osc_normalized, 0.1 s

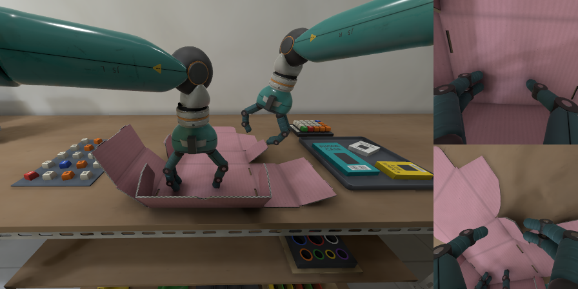R 643 -126 65, 15 21 -97, -53 -81 -25, 55, tips 0 -37 135, 12 36 135, -12 35 134. L 490 45 18, 0 1 -100, 0 -100 -1, 73, tips 0 44 145, 12 -46 146, -12 -46 146. Base. Head 0 28. Camera 197 0 273, 88 0 -47, 0 -100 0

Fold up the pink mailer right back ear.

[-0.002, 0.015, 0.012, 0.000, 0.000, 0.000, 0.17, 0.000, 0.000, 0.000, 0.000, 0.000, 0.000, 0.000, 0.000, 0.000, 0.000, 0.000, 0.000, 0.000, 0.000, 0.000, -0.20, 0.000, 0.000, 0.000, 0.000, 0.000, 0.000, 0.000, 0.000, 0.000, 0.000, 0.000, 0.000, 0.000, 0.000]
